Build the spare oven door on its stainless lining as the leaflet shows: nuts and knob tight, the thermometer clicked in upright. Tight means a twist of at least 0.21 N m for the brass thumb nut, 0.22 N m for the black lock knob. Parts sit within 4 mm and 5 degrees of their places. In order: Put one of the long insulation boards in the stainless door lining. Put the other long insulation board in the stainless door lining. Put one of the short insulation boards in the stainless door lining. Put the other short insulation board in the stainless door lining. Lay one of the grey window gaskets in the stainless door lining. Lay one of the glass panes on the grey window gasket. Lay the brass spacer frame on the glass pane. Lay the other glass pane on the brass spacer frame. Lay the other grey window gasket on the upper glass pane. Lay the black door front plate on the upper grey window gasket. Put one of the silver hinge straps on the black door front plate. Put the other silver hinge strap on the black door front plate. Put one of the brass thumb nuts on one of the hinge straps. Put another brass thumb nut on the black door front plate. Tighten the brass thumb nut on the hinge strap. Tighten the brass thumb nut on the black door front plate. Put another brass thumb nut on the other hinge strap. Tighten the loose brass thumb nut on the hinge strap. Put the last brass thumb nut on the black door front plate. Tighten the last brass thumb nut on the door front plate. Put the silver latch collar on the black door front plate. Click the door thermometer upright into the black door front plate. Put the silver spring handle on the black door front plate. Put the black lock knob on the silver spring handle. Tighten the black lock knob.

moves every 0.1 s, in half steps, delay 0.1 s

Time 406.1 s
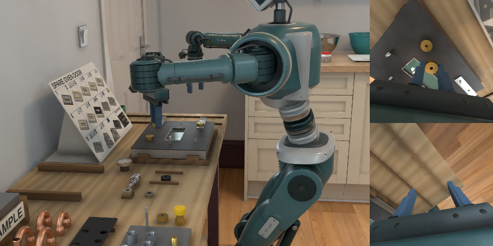C516 R508610750500600500560500580070e579562773 L472616651501600499447501585027e472558576

L498496615503424501500e503496609
L498512584503446501500e507504578
L498526547503470501500
L497530516502486499500
L499520504
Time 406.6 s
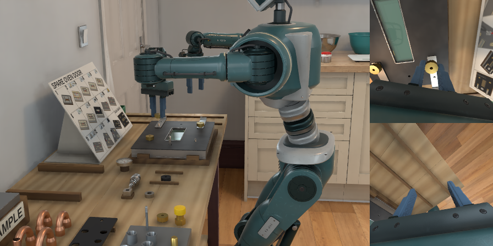C516 R508610750500600500560500580070e579562773 L472617675500600500410500545027e472558601

L497510499
hold
hold
hold
hold
L503504501498498501500
